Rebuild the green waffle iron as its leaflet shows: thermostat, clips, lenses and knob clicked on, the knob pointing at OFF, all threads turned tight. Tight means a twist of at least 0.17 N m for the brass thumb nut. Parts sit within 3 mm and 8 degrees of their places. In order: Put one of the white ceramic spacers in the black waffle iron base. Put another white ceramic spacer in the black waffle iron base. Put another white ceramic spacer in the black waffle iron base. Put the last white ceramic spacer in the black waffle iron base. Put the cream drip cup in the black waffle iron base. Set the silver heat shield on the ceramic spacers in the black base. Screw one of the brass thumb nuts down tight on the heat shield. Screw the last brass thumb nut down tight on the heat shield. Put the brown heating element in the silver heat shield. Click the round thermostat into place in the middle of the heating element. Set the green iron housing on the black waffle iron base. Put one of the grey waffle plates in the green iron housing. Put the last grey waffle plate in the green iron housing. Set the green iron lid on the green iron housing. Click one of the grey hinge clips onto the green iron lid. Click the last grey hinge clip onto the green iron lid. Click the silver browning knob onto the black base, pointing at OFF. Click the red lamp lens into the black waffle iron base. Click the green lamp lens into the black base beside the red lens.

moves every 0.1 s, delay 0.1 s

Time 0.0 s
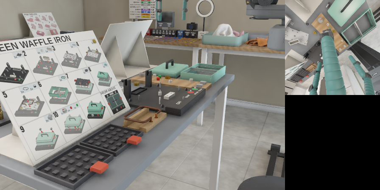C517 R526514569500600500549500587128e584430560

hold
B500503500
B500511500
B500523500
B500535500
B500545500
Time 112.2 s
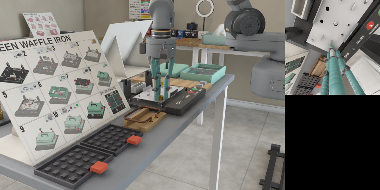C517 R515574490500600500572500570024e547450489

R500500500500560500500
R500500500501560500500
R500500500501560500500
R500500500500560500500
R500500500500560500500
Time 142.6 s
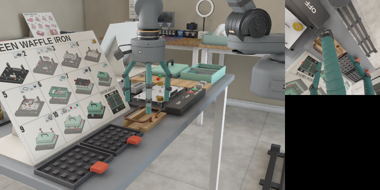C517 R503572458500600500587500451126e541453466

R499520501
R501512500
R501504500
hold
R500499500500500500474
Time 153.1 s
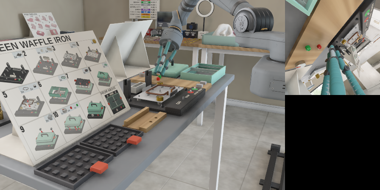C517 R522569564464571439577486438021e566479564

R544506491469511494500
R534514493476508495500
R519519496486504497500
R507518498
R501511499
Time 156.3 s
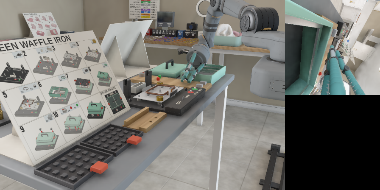C517 R549575555457544421565455439020e587494579

R500505500
hold
hold
R500500500
hold
R500501500500500500510
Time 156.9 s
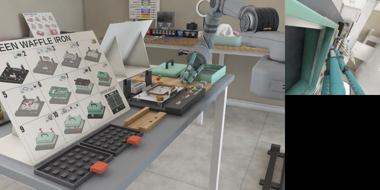C517 R549577555457544421565455439020e587496579

R500500500500500500507
R500500500
hold
hold
hold
R500488500
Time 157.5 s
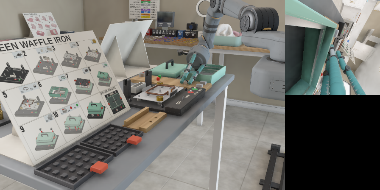C517 R549577555456544421565455439027e587496579

R500476500502500499500
R499467499509500495500
R499466497516500491510
R498477496523499487500
R498492497528499485500
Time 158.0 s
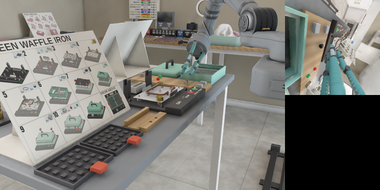C517 R548566555458553426562458434028e586477571

R498500497530499484500e483450439
R499502498530499483500
R500502499530499483500
R499503499530500483500
R499506499526500485500
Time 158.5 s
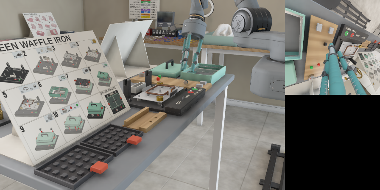C517 R548563554483594470553482417038e577451538

R499509500521499489500
R499513501512499493500
R500515500505500497500
R501510500
R501503500
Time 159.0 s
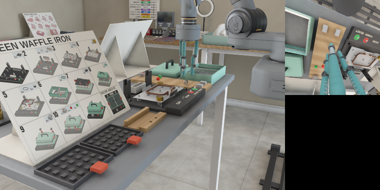C517 R547568553500600500551500414038e568448522

hold
hold
hold
R499509499500497500500
R499517497500495500500
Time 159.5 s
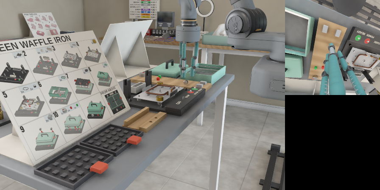C517 R547569553500600500551500414038e568448523

R499520498
R500517499500499500500
R501510499
R500503500
hold
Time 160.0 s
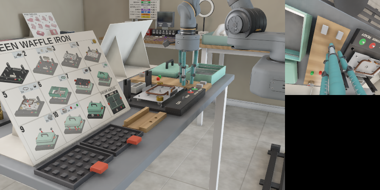C517 R547577552500600500555500416038e564452528

R500500500500500500478
R500500500
hold
hold
hold
hold
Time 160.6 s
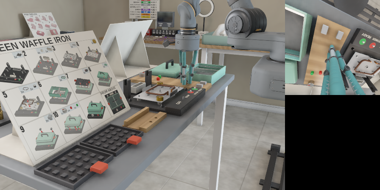C517 R547577553500600500555500416023e564452528

hold
R500500500500500500493
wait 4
R500488500498500501500
R501479500494500503500
R502482501485501507500
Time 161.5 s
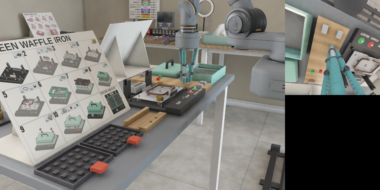C517 R547574553499600498555499417022e565451527

R501492502475502512500
R499498504470502516500
R499498505468502518500
R499496504468502518500
R500497504470502517500
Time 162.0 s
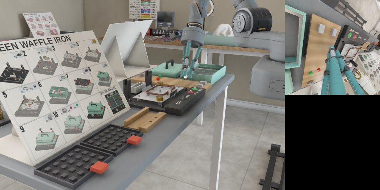C517 R548570554477586454556473422022e576458549

R501505504474502514500
R501512503480502511500
R500515501489502507500
R500515500
R500509499500501500500
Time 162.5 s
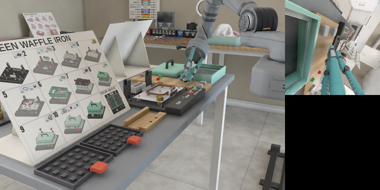C517 R548575555461558429562459433022e585482574

hold
hold
hold
R500501500500500500510
R500501500500500500508
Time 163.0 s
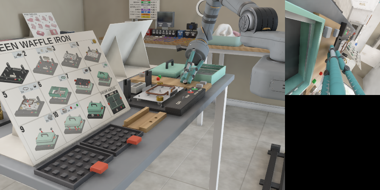C517 R548576555460559429561459432022e585484574

hold
hold
hold
hold
R500487500
R500473500502500499500
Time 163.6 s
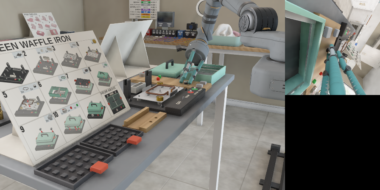C517 R548576555460559429561459432030e585484574

R500466499510500494500
R500467498519499489504
R499479497526499486500
R500493497530499483500
R500501499531499482500
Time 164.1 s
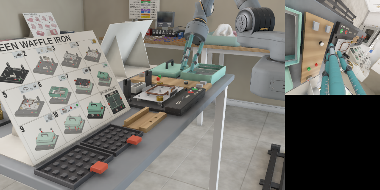C517 R548562554472583451555472421034e582460555

R500503500531499482500
R500506501529500484500
R500508501524500487500
R499512501514499492500
R499515501506499497500
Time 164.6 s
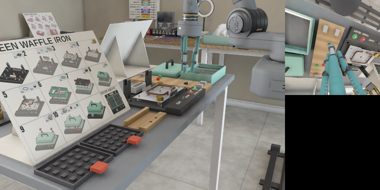C517 R548564554498600497551498414034e572447523

R500512501
hold
hold
hold
hold
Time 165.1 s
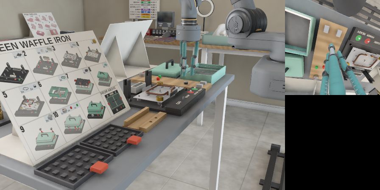C517 R548568554500600500551500414034e569448523

R502510502
R502520504
R502524504
R501520502
R500511500
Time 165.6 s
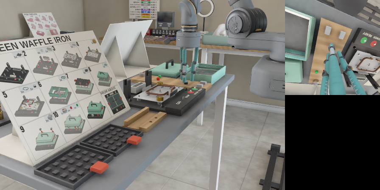C517 R548576556500600499551500414034e566451528

hold
R500500500
R500500500500500500475
hold
hold
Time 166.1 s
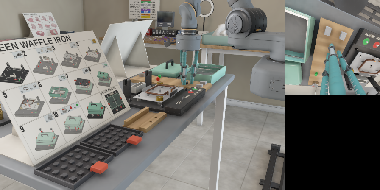C517 R548578556500600500551500414033e565453530

hold
hold
hold
hold
hold
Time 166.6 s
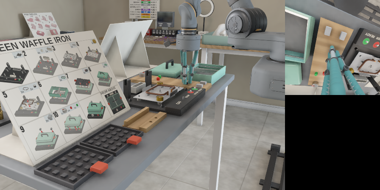C517 R548578556500600500551500414017e565453530

hold
hold
R500489500
R499477498
R495466493500501500500
R489464485500502500500
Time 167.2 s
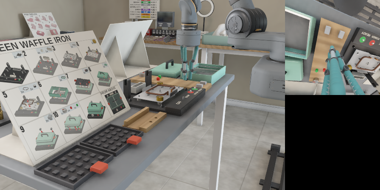C517 R548571555500600500551500414017e567450527

R481472475500503499500
R475484466499504499500
R471493461499505499500
R470498460499505500500
R470500460500505500500
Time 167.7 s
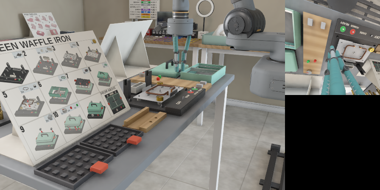C517 R536561539500600500545500411017e566446510

R470501461500505500500
R471500461500505501500
R472501462499505501500
R477508469499504501500
R484516479500503500500
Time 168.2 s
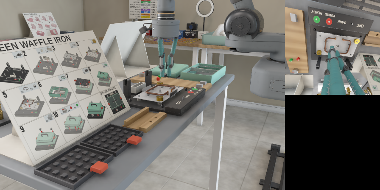C517 R520561519500600500536500407017e558446498

R491518490
R497516497
R501509500
hold
hold
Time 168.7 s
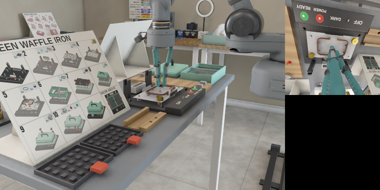C517 R516569515500600500534500406017e550450497

R500500500
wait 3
R500504500
R499508500
R499509500
R500509500
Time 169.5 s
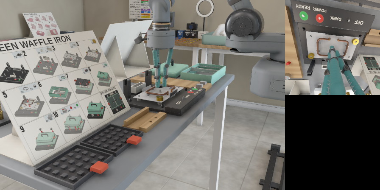C517 R516570515500600500535500406017e549450497

R501509500
R500508500
R500505500
hold
hold
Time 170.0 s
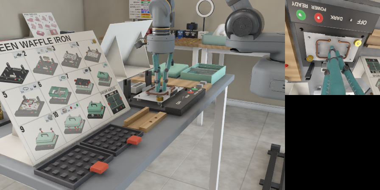C517 R516574515500600500534500406017e546452498

R499504500
R499505500
R499507500
R500508500
hold
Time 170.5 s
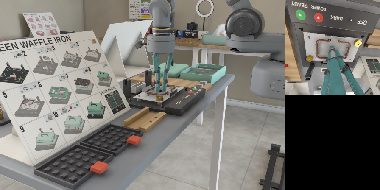C517 R516574515500600500534500406017e546452498

hold
R500503500
R500500500
R500498500
R500497500
